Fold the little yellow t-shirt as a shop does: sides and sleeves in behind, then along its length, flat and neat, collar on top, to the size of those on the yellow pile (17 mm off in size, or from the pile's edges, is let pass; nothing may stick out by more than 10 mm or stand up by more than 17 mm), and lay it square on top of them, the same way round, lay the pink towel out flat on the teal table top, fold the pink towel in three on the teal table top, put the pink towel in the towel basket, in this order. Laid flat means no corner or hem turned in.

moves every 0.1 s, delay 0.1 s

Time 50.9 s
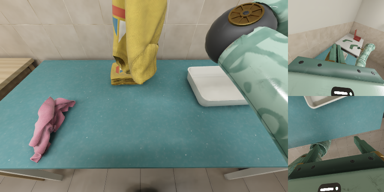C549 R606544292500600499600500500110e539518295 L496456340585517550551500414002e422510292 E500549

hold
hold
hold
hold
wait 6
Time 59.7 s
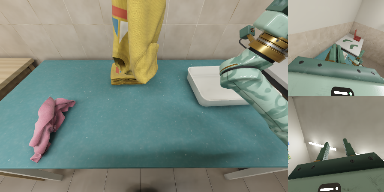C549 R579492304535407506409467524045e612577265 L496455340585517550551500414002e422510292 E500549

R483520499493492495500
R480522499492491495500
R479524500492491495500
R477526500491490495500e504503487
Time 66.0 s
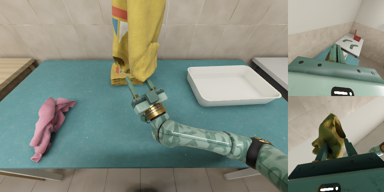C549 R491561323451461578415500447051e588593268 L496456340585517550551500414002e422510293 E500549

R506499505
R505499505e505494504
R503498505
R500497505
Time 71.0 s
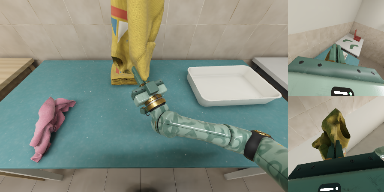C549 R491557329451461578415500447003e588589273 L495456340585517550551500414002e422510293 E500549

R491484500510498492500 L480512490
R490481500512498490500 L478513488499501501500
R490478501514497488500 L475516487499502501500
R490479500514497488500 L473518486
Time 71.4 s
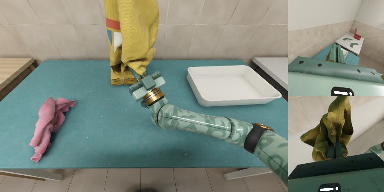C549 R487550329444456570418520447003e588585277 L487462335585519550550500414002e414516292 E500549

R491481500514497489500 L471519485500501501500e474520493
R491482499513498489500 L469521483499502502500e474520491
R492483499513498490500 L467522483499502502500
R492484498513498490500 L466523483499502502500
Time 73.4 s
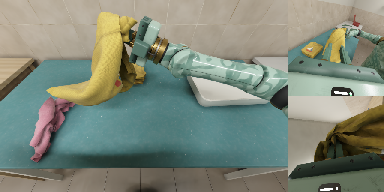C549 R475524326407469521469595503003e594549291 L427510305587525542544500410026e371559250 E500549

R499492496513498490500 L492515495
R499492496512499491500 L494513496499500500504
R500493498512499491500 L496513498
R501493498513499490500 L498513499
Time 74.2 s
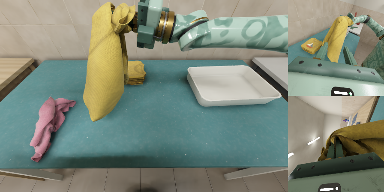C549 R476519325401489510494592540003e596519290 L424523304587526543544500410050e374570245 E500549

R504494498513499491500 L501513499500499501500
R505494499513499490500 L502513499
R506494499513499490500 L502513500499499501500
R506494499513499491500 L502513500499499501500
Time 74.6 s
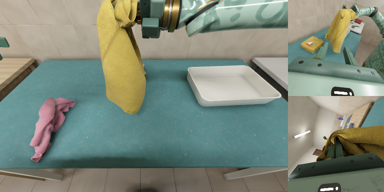C549 R478516325400501508505582557003e595506285 L425529304586527544545500411050e376575243 E500549

R507494499513499491500 L503512499499499502500
R508494500513499491500 L503512499499499502500
R508494500513499491500 L503512499
R508494500513499490500 L502512500499499501500
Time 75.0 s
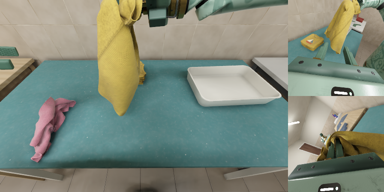C549 R482514325401513507514569571003e594496280 L426534304585529544547500411050e377579242 E500549

R509494500513499490500 L502511500499498501500
R510493500513499491500 L503510499500498501500e506509499
R511494500512499491500 L503510499500499502500e506509500
R512493501512498490500e500487487 L503510500499499502500
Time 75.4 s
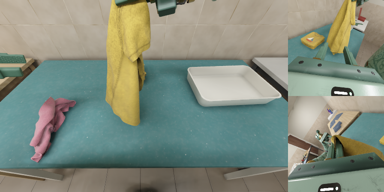C549 R486511325404525509521551583003e593488274 L427539304583531546549500413050e380583240 E500549

R512493501513498490500e502491490 L502509500499499501500
R512493501512499491500e503493490 L502508499499499501500
R508496500507500494500 L502504499
R503498500503500498500
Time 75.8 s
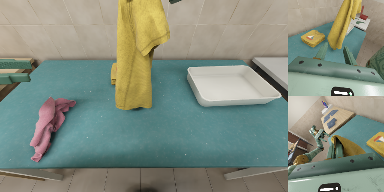C549 R491509326407535512525533591003e593483269 L428543304582533547550500413050e382585239 E500549

hold
hold
R507495500506499495500e502498496 L501502500
R515491501513498490500e505495491 L502505500500499501500
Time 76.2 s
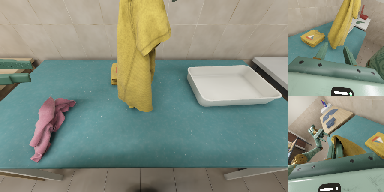C549 R491509326408537513525531592003e593483268 L428543304582533547550500413050e382585239 E500549

R519490501515499488500e505493488 L502505499
R518490501514499489500e505494489 L502504499500499501500
R514492502512499491500e504497493 L501504499
R510493502509499493500e504499496
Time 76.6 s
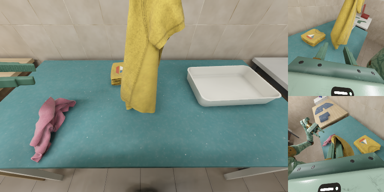C549 R499505327414547520526506596003e596481264 L429545304581534548551500414050e383587239 E500549

R506496500 L501501500
hold
hold
hold
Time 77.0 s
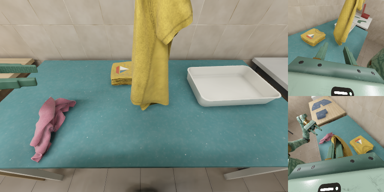C549 R501504327416550522525500597003e597481263 L429546304581534548551500414050e383588238 E500549

hold
L500499499
hold
hold
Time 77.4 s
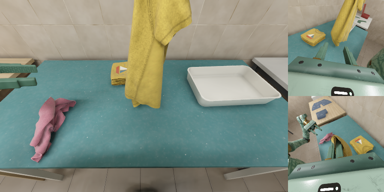C549 R501504327416550522525500597003e597481263 L429546304581534548551500414050e383588238 E500549

hold
hold
hold
hold
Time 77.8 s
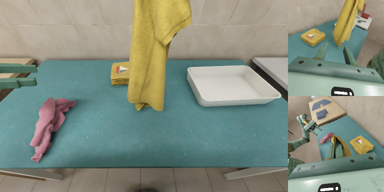C549 R501504327416550522525500597003e597481263 L429546304581534548551500414050e383588238 E500549

hold
hold
hold
hold
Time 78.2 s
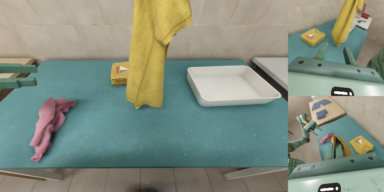C549 R501504327416550522525500597003e597481263 L429546304581534548551500414050e383588238 E500549

hold
hold
hold
hold
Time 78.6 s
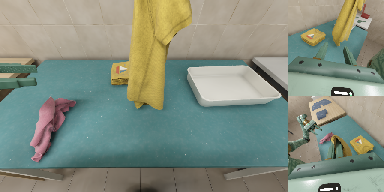C549 R501504327416550522525500597003e597481263 L429546304581534548551500414050e383588238 E500549

hold
hold
hold
hold
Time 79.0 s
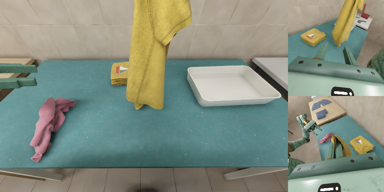C549 R501504327416550522525500597003e597481263 L429546304581534548551500414050e383588238 E500549

hold
hold
hold
hold
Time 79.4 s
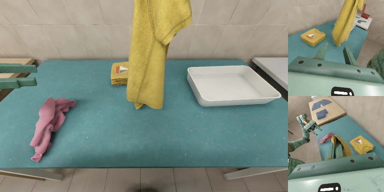C549 R501504327416550522525500597003e597481263 L429546304581534548551500414050e383588238 E500549

hold
hold
hold
hold
hold
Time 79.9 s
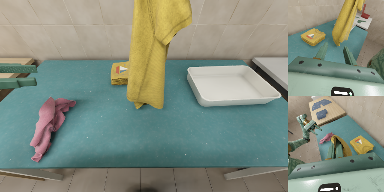C549 R501504327416550522525500597003e597481263 L429546304581534548551500414050e383588238 E500549

hold
hold
hold
hold
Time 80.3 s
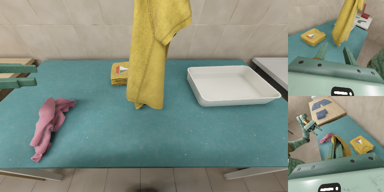C549 R501504327416550522525500597003e597481263 L429546304581534548551500414050e383588238 E500549

hold
R500500500 L500499499
L500497499e492493492
R500500500e500497500 L500494499e487485486
R500500499e500495500 L500492499e488481485
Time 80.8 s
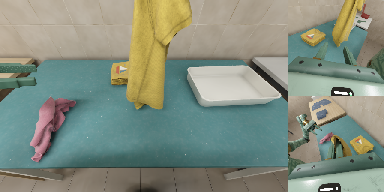C549 R501504327416550522525500597003e597481263 L429546304581534548551500414050e382587237 E500549

Re501493501 L500489499e490479486
Re501492501 L500487499e491477487
R500501500e501491501 L500485499e492476488
R500501500e501490502 L500483499e493474489
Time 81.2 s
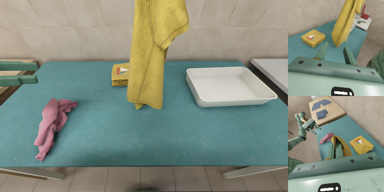C549 R501508329416550522525500597003e597482266 L429546306581534548551500414050e377582233 E500549

Re501489502 L500481499e493472490
Re501488501 L500479499e494471490
Re501488502 L500479499e494470491
Re501488502 L500479500e495470492
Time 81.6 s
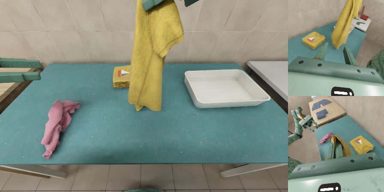C549 R501517333416550522525500597003e598486270 L429545309581534548551500414050e374577232 E500549

Re501488502 L500478500e495470493
Re501488502 L500477500e495470493
Re501489503 L500478499e496471493
Re501489503 L500479499e497472494
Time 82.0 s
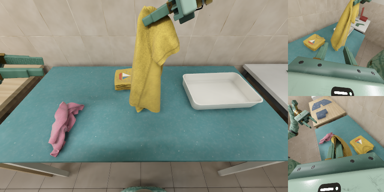C549 R501526337416550522525500597003e598490275 L429545313581534548551500414050e372573233 E500549

R501499500e500489503 L500480500e497473494
Re500490502 L500481500e497475495
Re500491502 L500483500e497477495
R500499500e500492502 L500485500e498480496
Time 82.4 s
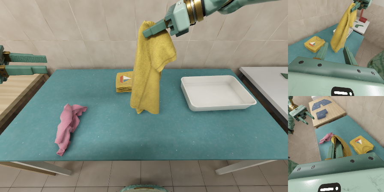C549 R501535340416550522525500597003e598495279 L429546316581534548551500414050e370571234 E500549

Re500493502 L500487500e498482496
L500490500e498485497
R500498499 L500492500e497488496
L500495499e498491498
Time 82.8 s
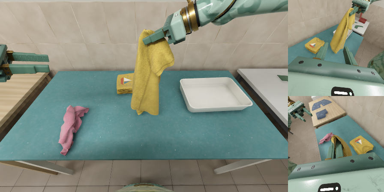C549 R501541342416550522525500597003e598498282 L429547318581534548551500414050e369569234 E500549

L500497499
hold
hold
hold
R501499499501499498500 L501501500
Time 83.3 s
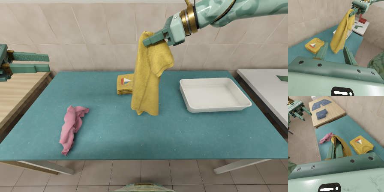C549 R501542342416550522525500597003e598498282 L429547319581534548551500414050e369568234 E500549

R501499499501497497500 L502504501500501499500
R501498499501496497500 L502506502
R501499499501496496500 L502508503500501499500
R501499498502495495500 L503509503501502499500
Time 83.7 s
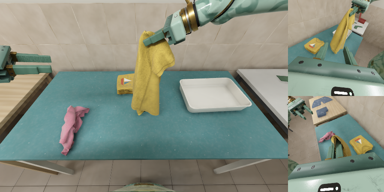C549 R501542342417552519522498598003e597497282 L429548319581533547550500414050e369569234 E500549

R502498498502494494500 L503510503501502499500
R502498499502493494500 L503511504501502498500
R502499499502493493500 L504513504501503498500
R502499498502493493500 L504513504500503498500
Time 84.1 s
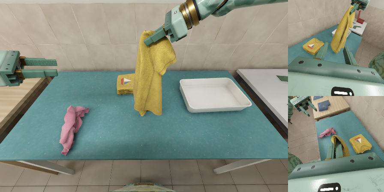C549 R502541342420559514513494599003e595496283 L430553321584531545548500412050e371573236 E500549

R502498498502492492500 L504514505500503498500
R502498498502491492500 L504515505501503498500
R502499498502491492500 L504516505501503498500
R502499498503491492500 L505516505501503498500
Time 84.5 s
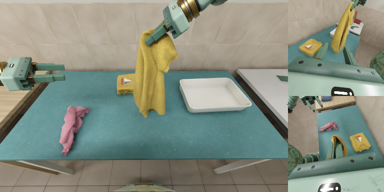C549 R503541341426567506500491600003e590493284 L432560323587528541543499410050e375578237 E500549

R503498498503491491500 L505516506501503498500
R503498497502491491500 L505517506501503498500
R502499497502490490500 L505518506501503497500
R502499498503490490500 L505518506501503497500
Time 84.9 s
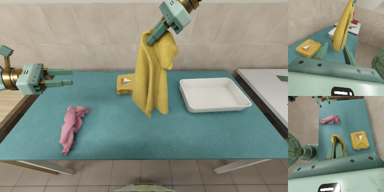C549 R504541340435576499485488598003e584491284 L435567326590524537539499408050e379583240 E500549

R503498498503490490500 L505519506501503498500
R503498497503490491500 L505518506501503498500
R503499497503490491500 L505517506501503498500
R503499498502490491500e485499503 L505518506501503498500
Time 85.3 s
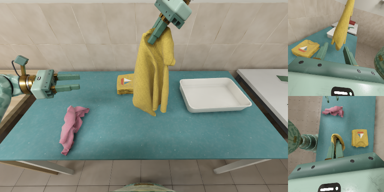C549 R505540340447585494469487594003e577489285 L437575329592520533534499406050e383588242 E500549

R502499498502491491500e486502505 L505518506500503498500
R502499498503491491500 L505517506500503498500
R502498498503491491500 L505517505501503498500
R502498497502491491500 L504515505501503498500
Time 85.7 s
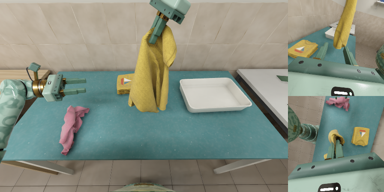C549 R506540339460591491454489588003e572489286 L439583331594517529529499404050e388591245 E500549

R502499497502491492500 L504515505501503498500
R503499498502492492500e489500502 L505515505501503498500
R503499498502492492500 L505514505501503498500
R502499498502493493500 L504513504
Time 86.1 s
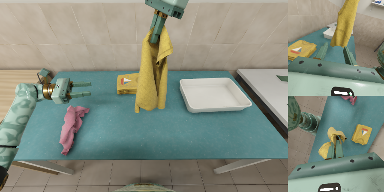C549 R507540338473596489442493581003e566488286 L441590334596513524525499403050e392593249 E500549

R501499498502494494500 L503512504500502499500
R501498498502494494500 L503510503500502498500
R502499499501494495500 L503509503501502498500
R502499499501495496500 L503508503
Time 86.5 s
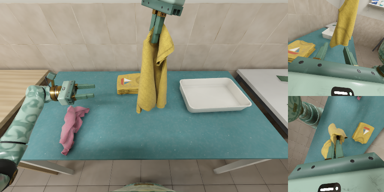C549 R508539338483598490434496575003e561487286 L443595336597510521521499402050e395595252 E500549

R502499499501496496500 L502506502500501500500
R501499498501497497500 L502505501500501500500
R500500498501498498500 L501504501
hold
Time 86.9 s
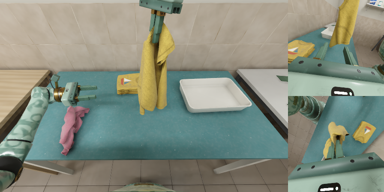C549 R508539338489599490429499571003e558487286 L443599337598509519519500402050e397595254 E500549

R501499500 L500500500500500500500
hold
hold
hold
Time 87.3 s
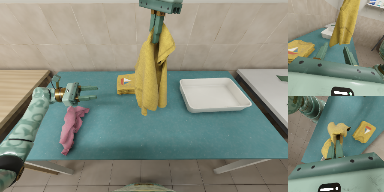C549 R508539338490599491428499570003e558487285 L443599337598509519519500402050e398595255 E500549

hold
hold
hold
hold
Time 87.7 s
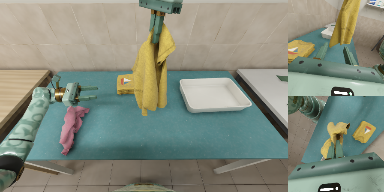C549 R508539338490599491428499570003e558487285 L444599337598509519519500402050e398595255 E500549

hold
hold
hold
hold
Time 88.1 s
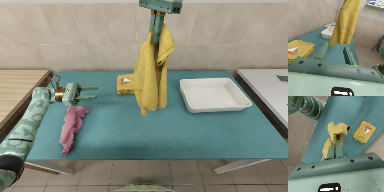C549 R508539338490599491428499570003e558487285 L443599337598509519519500402050e398595255 E500549

hold
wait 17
L505499499500501498500
L510498500500503497500
L514498500500504496500
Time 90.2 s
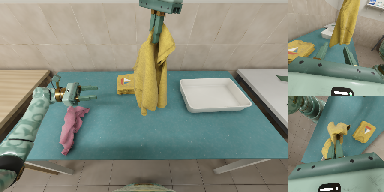C549 R508539338490599491428499570003e558487285 L444599337598508518518500402050e398595255 E500549

L518498500500505495500
L521498500500506494500
L523497500500507493503
L525496500500507493500
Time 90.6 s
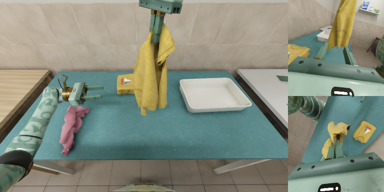C549 R508539338490599491428499570003e558487285 L452598337599501511511498401050e403596259 E500549

L527497500500507492500
L528497500500508492500
L528497501500508492500e526501517
L527497501500507492500e529502516
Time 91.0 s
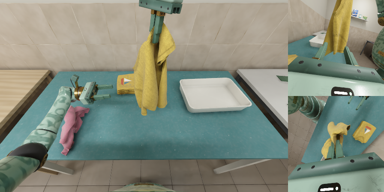C549 R508539338490599491428499570003e558487285 L463597337599489500499498400053e411596266 E500549

L527497500500507492500e530500515
R500499499 L525497500500507493500e529497515
L523498500500506494500e527496514
L520497500500505494500e524495513
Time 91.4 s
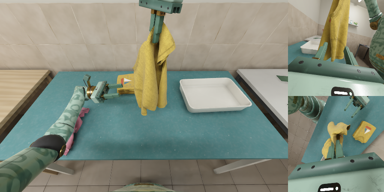C549 R508539338490599491429499570003e558487285 L474596338597477489488499401053e423596272 E500549

L517497500500505495500e520493512
L513499499500504497500e516494510
L509499500500502498500
L505499500500501499500
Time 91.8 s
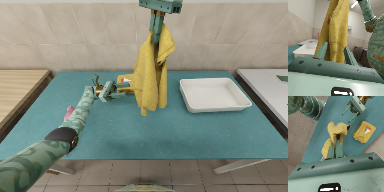C549 R508539338490599491428499570003e558487285 L482595338594470482481500402053e432594278 E500549

hold
hold
hold
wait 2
L504498498
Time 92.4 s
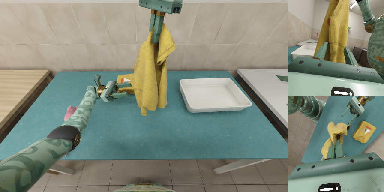C549 R508539338490599491428499570003e558487285 L483595338593469481480500402053e433593278 E500549

L508497498
L511496498
L513496497
L514495496
